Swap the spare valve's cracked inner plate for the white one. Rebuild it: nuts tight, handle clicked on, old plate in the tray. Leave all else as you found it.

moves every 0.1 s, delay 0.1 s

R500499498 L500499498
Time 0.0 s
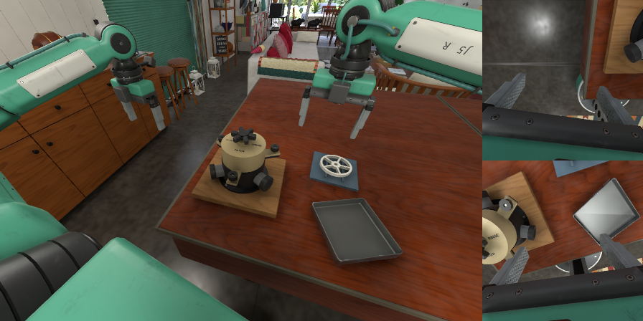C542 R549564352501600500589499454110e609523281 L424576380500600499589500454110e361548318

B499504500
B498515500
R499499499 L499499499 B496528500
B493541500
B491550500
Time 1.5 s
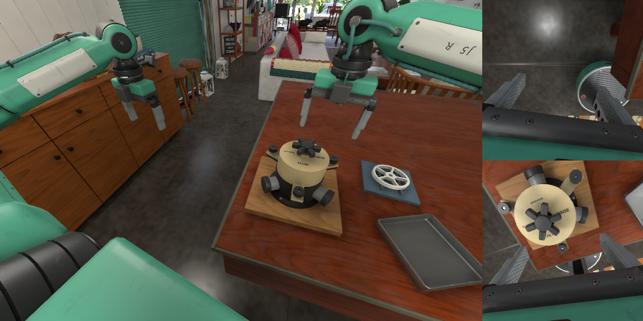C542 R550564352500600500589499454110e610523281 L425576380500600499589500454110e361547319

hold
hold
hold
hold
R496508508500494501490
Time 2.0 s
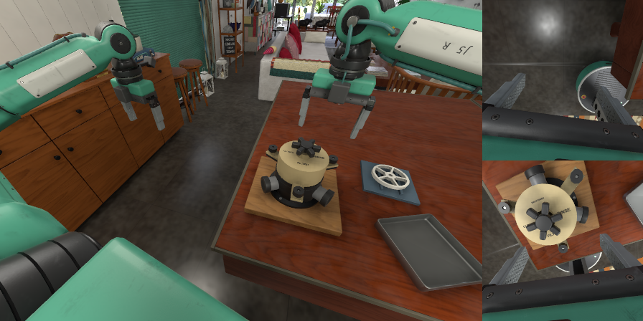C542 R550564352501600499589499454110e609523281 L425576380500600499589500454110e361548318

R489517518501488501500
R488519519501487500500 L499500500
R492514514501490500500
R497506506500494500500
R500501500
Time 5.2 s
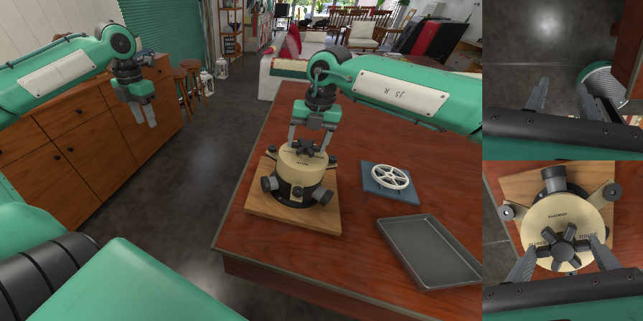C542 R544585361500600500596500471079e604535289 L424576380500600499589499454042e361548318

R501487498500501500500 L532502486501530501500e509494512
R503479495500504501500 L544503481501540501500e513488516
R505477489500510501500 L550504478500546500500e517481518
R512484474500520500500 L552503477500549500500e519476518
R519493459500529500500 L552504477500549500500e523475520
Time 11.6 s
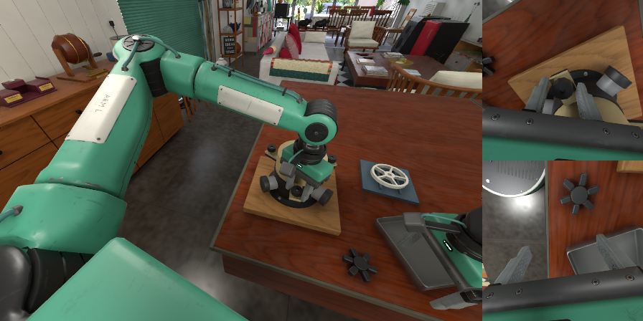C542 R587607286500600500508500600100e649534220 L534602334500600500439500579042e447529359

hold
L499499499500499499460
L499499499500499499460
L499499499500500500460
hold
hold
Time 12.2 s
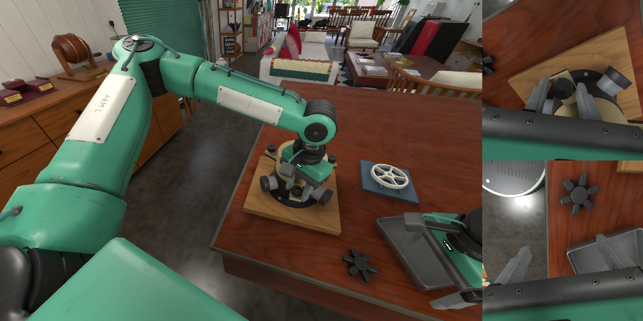C542 R587607286500600500508500600100e649534220 L534602334500600499439500579042e446529359

hold
L499499500500500500464
L499499499
L499499499500489500500
L499499499500468500500e501492498
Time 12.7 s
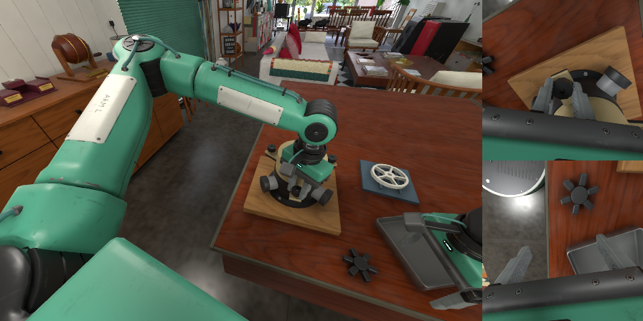C542 R587607286500600500508500600100e649534220 L534602334500600500437500578029e447529359

L499499499500454500500
L499499499500449500500e502489496
L499499499500449500500
L499499499500449500500e503489496
L499499499500449500500
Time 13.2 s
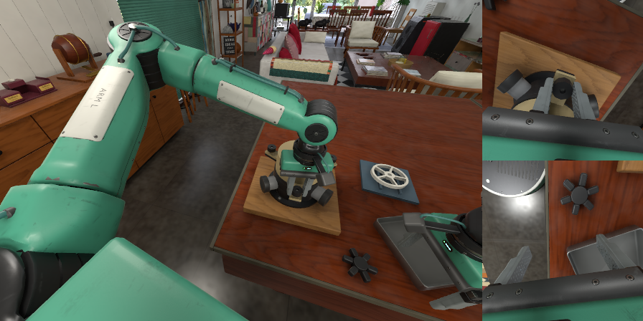C542 R587607286500600500508500600100e649534220 L534602334500600500400500502029e447524358

L499499499500449500500e503488495
L499499499499449500500e503486494
L499499499499449500500
L499499499500449500500e504488494
L499500499500449500500e505486492
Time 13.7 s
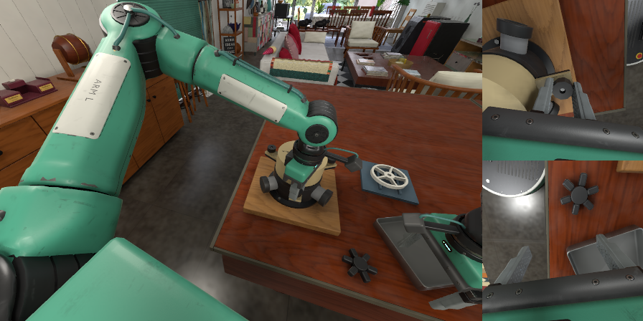C542 R587607286500600500508500600100e650534220 L534603334500600500442500418029e449517355

L499500499499449500500
L498500499499449500500e505486492
L498500499499449500500
L498500499499449500500e506485491
L498500499499449500500
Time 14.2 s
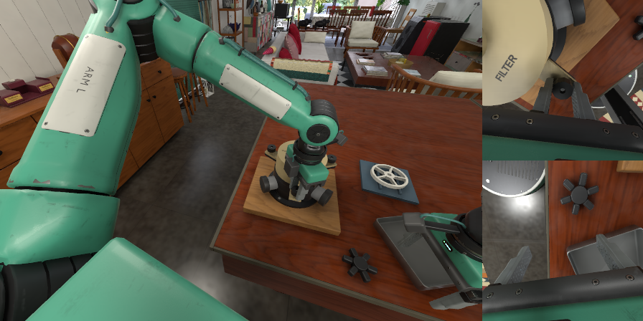C542 R587607286500600500508500600100e649534220 L534602334500600501534501406029e451508350

L498500499499449500500e508485489
L498500499499449500500
L498500499500449500500e505493494
L498500499500449500500e503498498
L498500499500449500500e501502501
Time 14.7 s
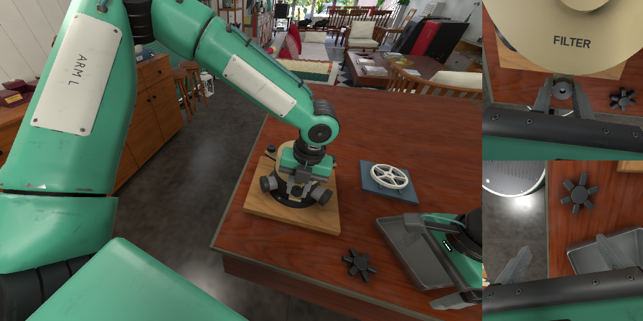C542 R587607286500600500508500600100e649534220 L534602334500600500597500475029e454500344

L498500499499449500500e501503502
L498500499499449500500e501501501
L499500499500460500500
L499500499500481500500
L499500499500495500500
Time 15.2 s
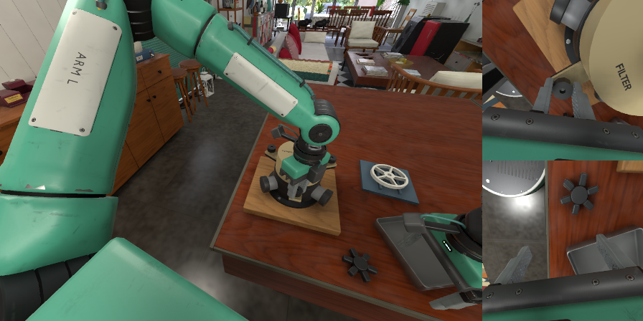C542 R587607286500600500508500600100e649534220 L534602334500600500583500555029e455498343

hold
hold
L498500499500501500510
hold
L499499499
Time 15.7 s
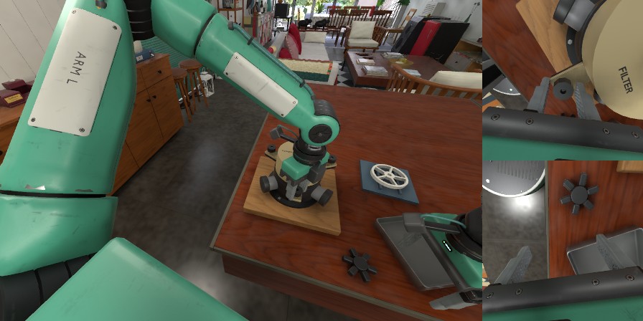C542 R587607286500600500508500600100e649534220 L534602334500600500583500556039e455498342

hold
L499499500500513500500
L499499500500535500500
L499499500500550499500
L499499500500554499500e493521514
L499500500500555500500
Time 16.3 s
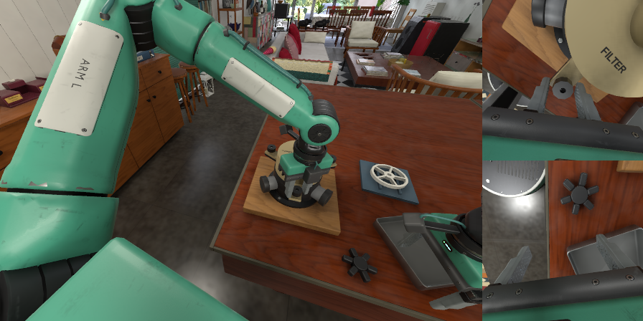C542 R587607286500600500508500600100e649534220 L534602334500600500599500515039e452504347

L499499499501555500500e496519512
L499499499501555500500
L499499499500555500500e497517509
L499500500500555500500
L499500500500555500500e497516508
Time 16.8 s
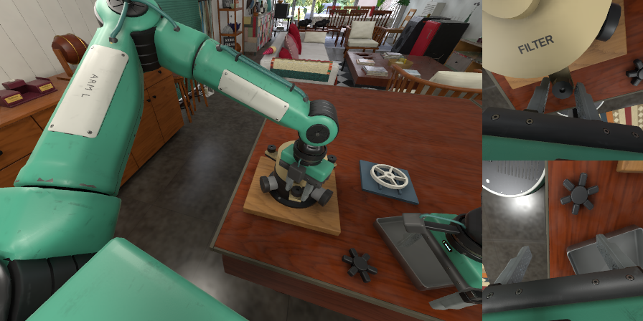C542 R587607286500600500508500600100e649534220 L534602334500600500563500422039e449513353

L499499499500555500500
L499499499501555500500e498515507
L499500499501554500500
L499499499500555500500e498514506
L499499500500555500500
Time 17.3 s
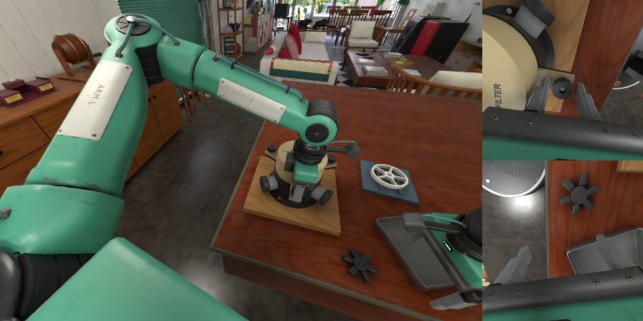C542 R587607286500600500508500600100e649534220 L534602334500600500465500407039e448522357

L499499500500555499500e498512504
L499500499500554500500
L499499499501554500500e500512504
L499500500501555499500
L499499499500555499500e498512504
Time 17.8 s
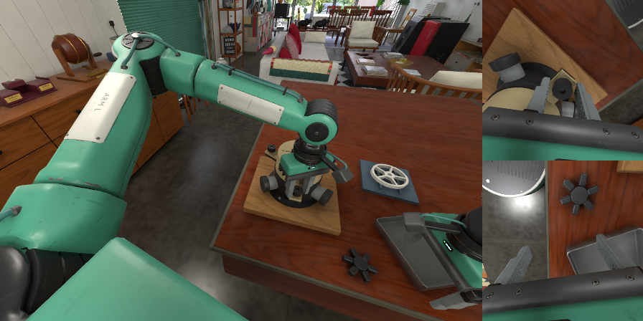C542 R587607286500600500508500600100e649534220 L534602334500600500401500483039e447528359

L498500499500555500500
L499499500501555500500e500510503
L499500500501555500500
L499499499500555500500e501508502
L499500499500542500500
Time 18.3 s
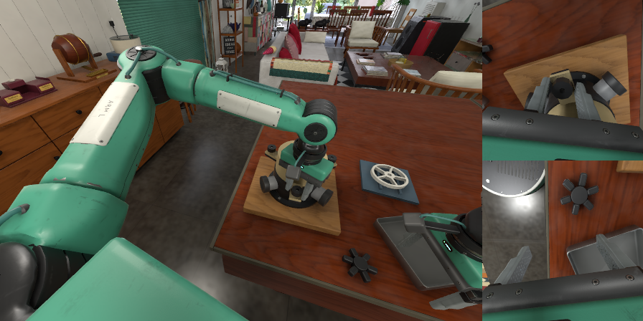C542 R587607286500600500508500600100e649534220 L534602334500600500436500577039e446534361

L499499499500520500500
L499499499500505500500
hold
hold
L499499500500500499461
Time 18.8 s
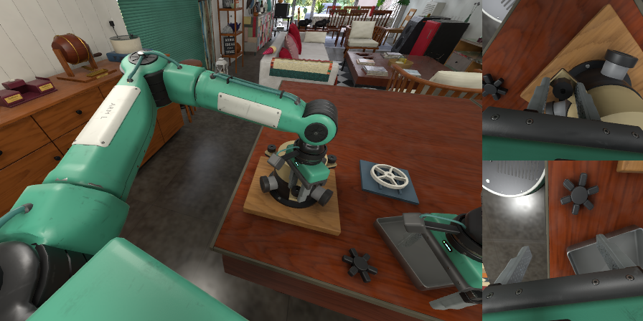C542 R587607286500600500508500600100e649534220 L534602334499600500470500595039e446536361

hold
hold
hold
L499499499500487500500
L499499499500465500500e503494498
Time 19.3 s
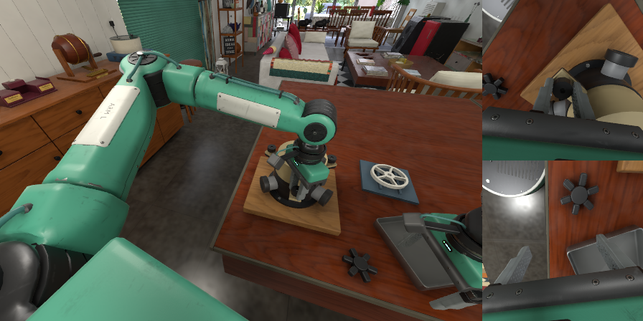C542 R587607286500600500508500600100e649534220 L534602334500600500468500595029e446536361

L499499499500450500500
L499499499500446500500e503490497
L499499499499445500500
L499499499499445500500e502491497
L499499499499445500500
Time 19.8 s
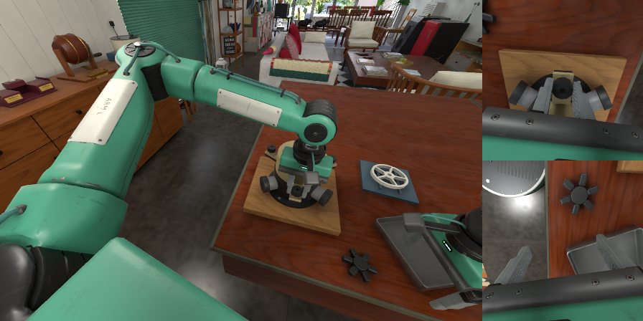C542 R587607286500600500508500600100e649534220 L534602334500600500404500529029e446531360

L499499499499445500500e502490497
L499499499499445500500
L499499499499445500500e502489496
L499499499499445500500
L499499499500445500500e502489496
